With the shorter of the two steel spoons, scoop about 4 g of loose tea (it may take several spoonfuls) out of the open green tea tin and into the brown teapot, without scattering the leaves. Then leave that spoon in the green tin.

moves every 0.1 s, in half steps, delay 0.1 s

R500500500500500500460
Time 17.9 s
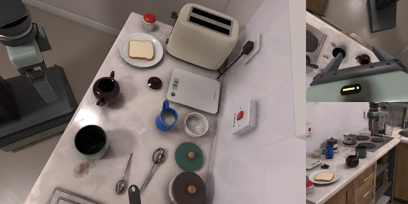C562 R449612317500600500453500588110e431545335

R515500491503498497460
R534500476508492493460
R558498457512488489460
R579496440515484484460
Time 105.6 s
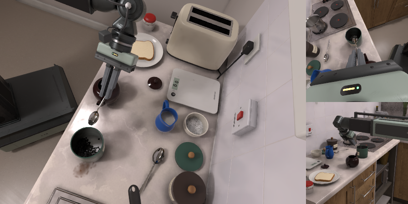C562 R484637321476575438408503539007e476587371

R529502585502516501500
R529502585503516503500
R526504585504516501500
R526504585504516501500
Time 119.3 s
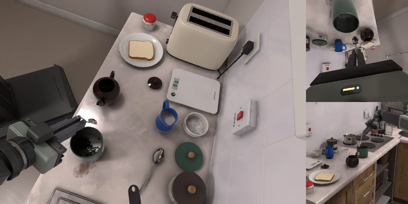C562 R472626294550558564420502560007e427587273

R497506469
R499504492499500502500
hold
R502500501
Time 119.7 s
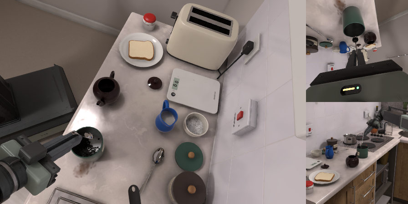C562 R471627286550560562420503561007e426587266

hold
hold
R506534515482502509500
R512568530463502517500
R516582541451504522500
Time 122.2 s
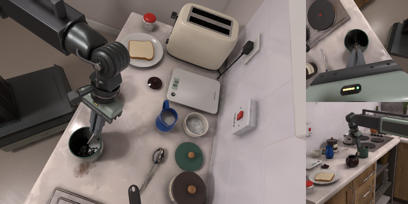C562 R479648297481592465420506560007e471587335

R523442529466502532500
R519458536478500521500
R513480547490500510500
R514492563
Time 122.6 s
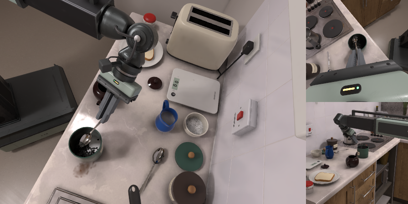C562 R484638303463577447420503560007e486587350

R518496579500500503500
R521496589500500503500
R521498589500500503500
R521498589
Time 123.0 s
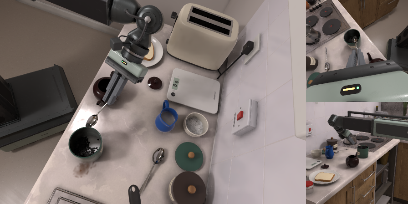C562 R487637319462575446420503560007e490587365

R521500589502502501500
R519502588
R521504589504500501500
R521504589
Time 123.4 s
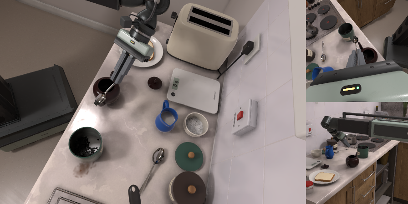C562 R491637338461574446420502560007e493587381

R519506588504500501500
R516506572
R513504554504502498500
R506502528
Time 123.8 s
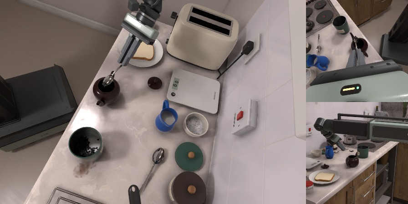C562 R495637354461575447420500560007e497587395

hold
hold
hold
R500500500
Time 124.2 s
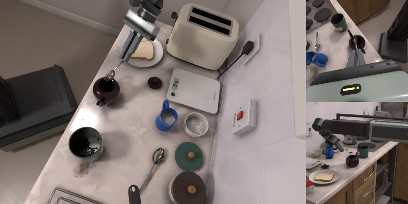C562 R496638359461577449421500561007e497586398

hold
R500504497503500500500
R493526484521500499500
R485546470541500497500
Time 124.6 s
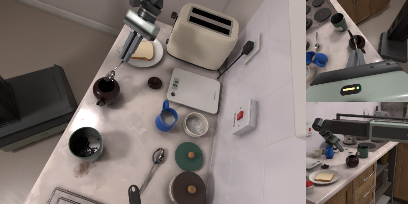C562 R496638359461577449421500561007e497586397

R482550462551504495500
R483540461552506493500
R485528462549508493500
R486518463543508494500
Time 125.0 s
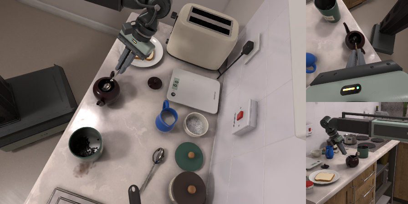C562 R493646353462589474421484560007e494587374

R489510466540510491500
R493504471537512489500
R495502475534512486500
R495500481532512482500
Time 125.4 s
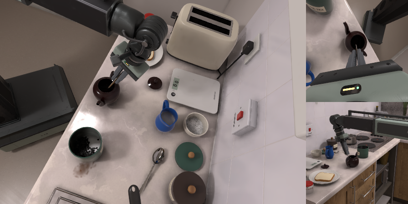C562 R490650345468594509424468557007e490587350

R494496485530512478500
R493492487527514473500
R490488490526514467500
R489484491525514463500
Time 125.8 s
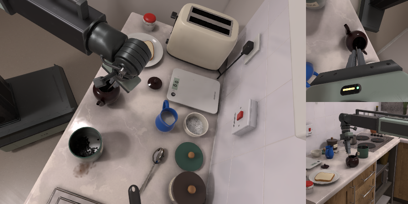C562 R490649342481593530425467556007e479587333

R488478493523512462500
R487474494520510462500
R483470496518508465500
R483468496515506466500
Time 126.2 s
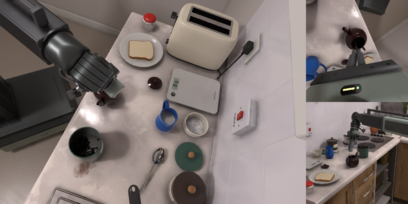C562 R487645340512587548422479559007e460586324

R483468496512504469500
R484468495511502473500
R484466495511502473500
R482462491513502474500
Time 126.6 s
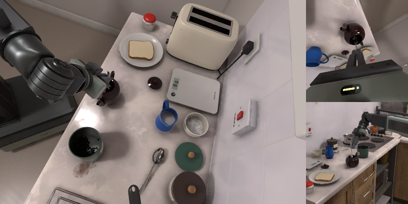C562 R483638339533577555421491560007e444586320

R479454488516502474500
R478450482519500474500
R481462469512498482500
R487480453508498491500
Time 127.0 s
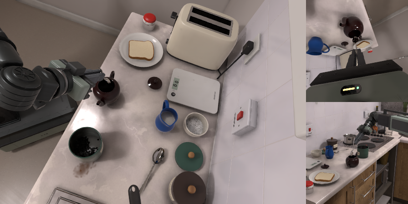C562 R479629336547563562420500560007e432587314

R490488433505496497500
R487490417503496497500
R486492409503496497500
R485494408501496498500
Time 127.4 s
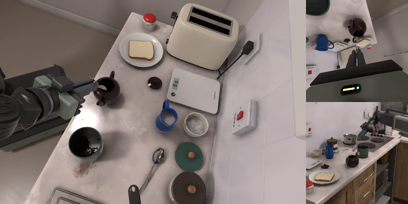C562 R476626323548558566419501559007e430587300

R486500406498496499500
R487502407497496500500
R487508407497496500500
R488510410494496501500
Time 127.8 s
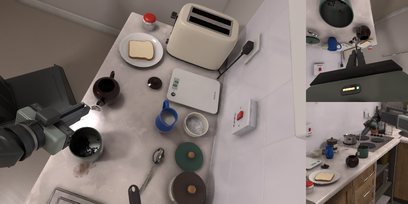C562 R473625303547558567417502556007e429586280

R489510424494496501500
R494508444495498503500
R497506469
hold
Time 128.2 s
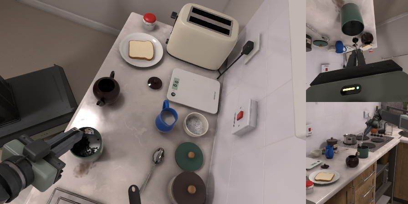C562 R471627287544560567416503553007e430587264

hold
hold
hold
hold
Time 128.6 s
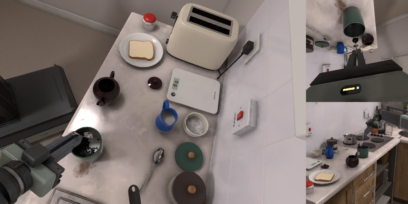C562 R471627285544561566416503554007e430587264

R503534513482492506500
R504568527462484513500
R507582539449482515500
R506578541444484512500
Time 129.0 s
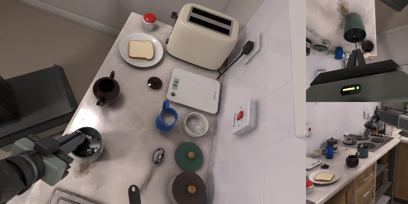C562 R472636289536574557412507547007e434587270

R501564537444486506500
R496548530448488501500
R489530520453488495500
R487518510455490492500
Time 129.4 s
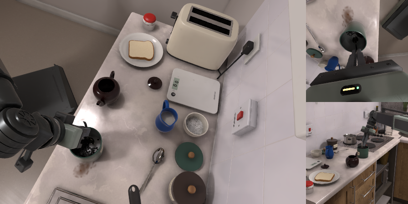C562 R472647296529590531408518534007e438587295

R490512502463498495500
R495510496468504502500
R503510490472508509500
R510508488474508513500
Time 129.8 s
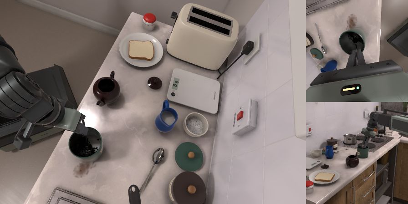C562 R470650297531595506407528524007e433587312

R510508490478508518500
R509508495481506521500
R511506499484504526500
R512504502487504528500
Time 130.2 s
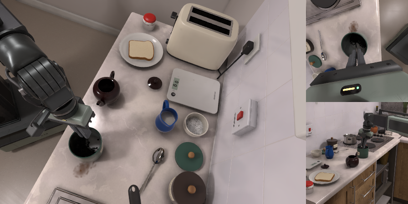C562 R472652295517598487405520525007e441587321

R510498503486504524500
R508492506482502519500
R506484512475504515500
R508476519467506512500
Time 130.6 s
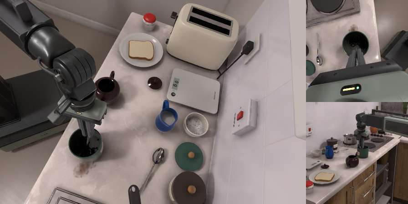C562 R474652295502597477404508526007e454587327

R510468523463506514500
R510458526462504515500
R513448528458504517500
R515440533458506517500
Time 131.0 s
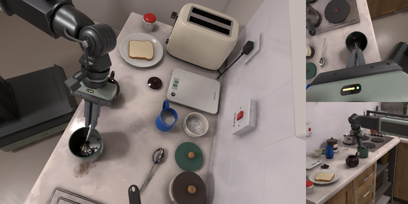C562 R476644301490586450404505528007e461587345

R517456539472508513500
R518480548488508506500
R521494560497510503500
R525496574499514502500
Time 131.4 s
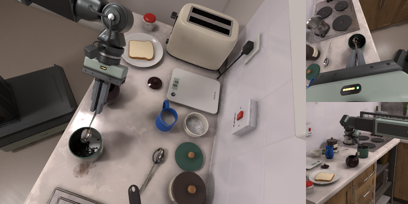C562 R479637308481575437405503532007e469587362

R530496584500516503500
R530498584500516503500
R530500584500516503500
R529502585500516503500
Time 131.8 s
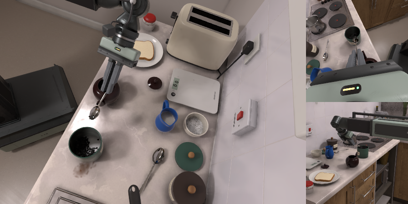C562 R485636327473574439410502543007e479586375

R530502586502516501500
R529504585504516501500
R530506586506516499500
R529506582506516499500
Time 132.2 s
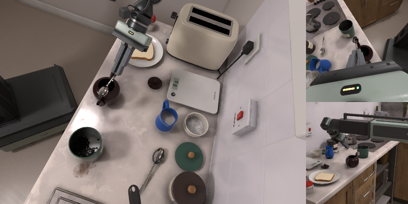C562 R492636345465574443415501553007e489587388

R523504570504514498500
R517504552503510500500
R509502528503506500500
hold
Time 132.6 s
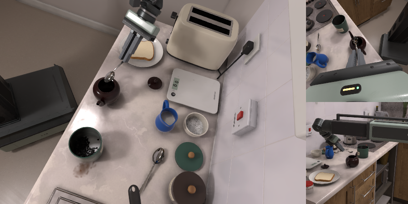C562 R496637359460575447420500560007e497587398

R500500500
hold
hold
hold
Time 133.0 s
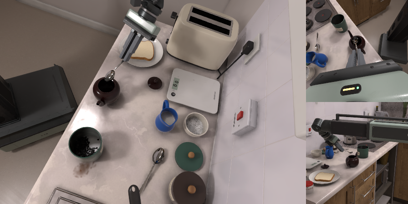C562 R496637359460575448420500561007e498587398

hold
R500496500
R500486500e501484498
R500476500e501476498
R500476500e501476498
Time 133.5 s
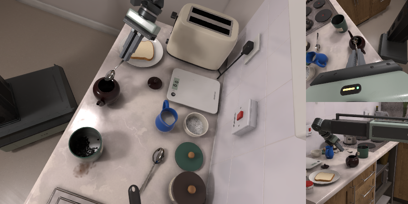C562 R496637359460576448420500560007e498586398

hold
hold
hold
hold
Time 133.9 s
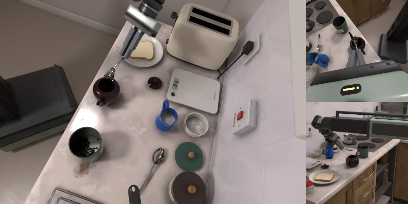C562 R496633359460576448420500560007e498583398

R491526482523500498500
R484550466543502494500
R481552456553504492500
R484540459552506493500
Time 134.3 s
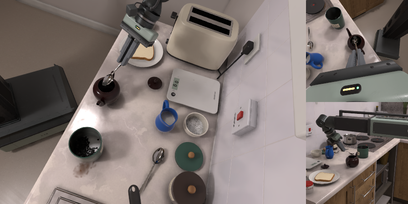C562 R494640355462585464421489560007e496583388

R485528462548508495500
R486520463543510494500
R489512466540510491500
R491506470539510490500
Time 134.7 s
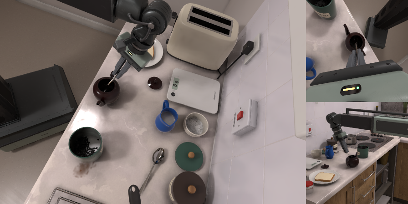C562 R491645347465594498424472558007e492583361

R493502474534512486500
R495498481532512482500
R494496485529514477500
R493494487527514473500
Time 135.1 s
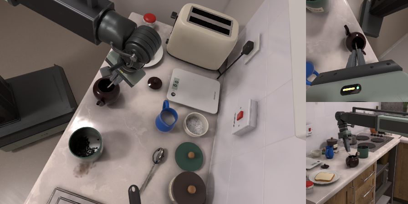C562 R490646342476594524425466557007e486583340

R490490490526514467500
R489484491526512465500
R487478494523512462500
R484474495520510462500
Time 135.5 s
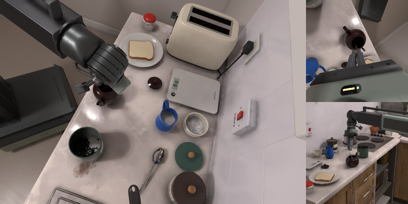C562 R488643339501590543423473558007e470583327

R483470496516508464500
R484468495514506467500
R484468495512504469500
R484466495511502473500
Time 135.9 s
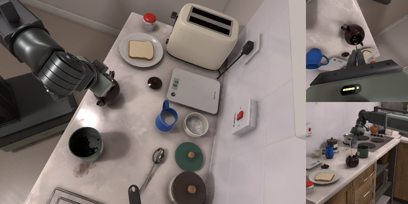C562 R484637338526581553421487560007e451583321

R482466493510502475500
R481462492512502476500
R479454488516502474500
R478448482519500474500
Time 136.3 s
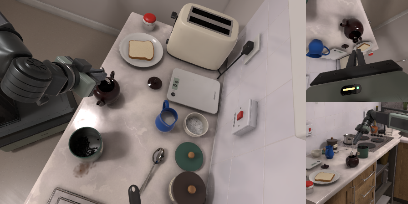C562 R481631337540572557420496560007e438583317

R481462469512502482500
R485480455506504492500
R486490435505504497500
R484490418504506495500
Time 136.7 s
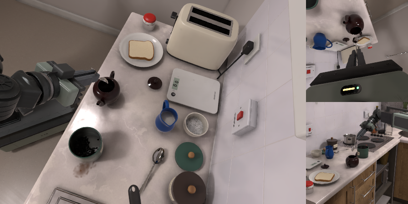C562 R476623329550560563421500562007e429583309

R482492411503506497500
R480496410500508497500
R483500409498508499500
R485502408497508500500
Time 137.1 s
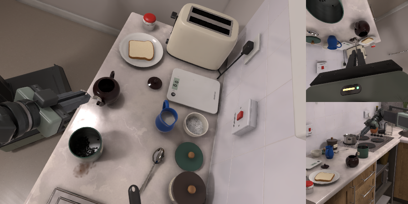C562 R473621310554558561425502566007e424583293

R485506408496508502500
R486510412495508503500
R486510425495508503500
R491508444496506502500
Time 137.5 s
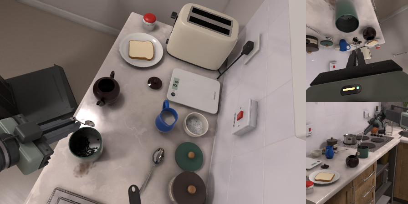C562 R470622293556559557428502569007e421583277

R495506471
hold
hold
R502500501500500500500
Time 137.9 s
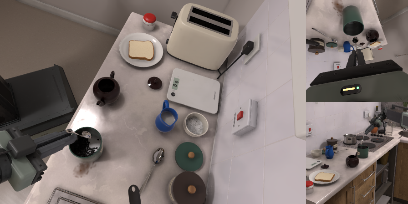C562 R469624285557561555430503571007e420583271

R500500500
hold
R506518505494500508500
R517552514483500525500
R525570520475500534500
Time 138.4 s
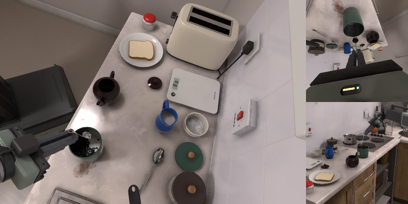C562 R469625286556563554429503571007e421583272

R525568523471502533500
R522560520470500530500
R519552521470500530500
R524546522470500530500
